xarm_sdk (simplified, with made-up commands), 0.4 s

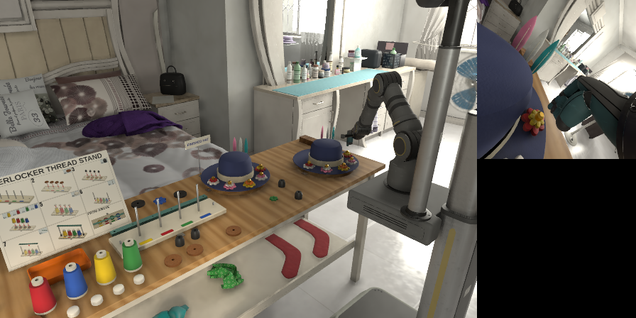R 523 -305 95, 27 -17 -95, 67 -68 31, 0, tips 18 37 68, 15 39 104, 5 37 62. Base. Camera -484 1195 784, 72 -56 -40, -62 -78 -2
arm.set_servo_cartesian([523.2, -305.0, 95.3, 161.8, -4.0, 45.9])
arm.set_gripper_position(0)
arm.move_thumb(17.9, 36.9, 67.5)
arm.move_index(15.1, 38.8, 104.1)
arm.move_middle(5.2, 37.0, 62.2)
base.move(0.0, 0.0, 0.0)

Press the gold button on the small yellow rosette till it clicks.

arm.set_servo_cartesian([522.2, -304.3, 77.5, 158.3, -4.9, 45.7])
arm.move_thumb(17.8, 37.8, 68.0)
arm.move_index(14.8, 40.7, 104.6)
arm.move_middle(5.2, 37.0, 62.0)
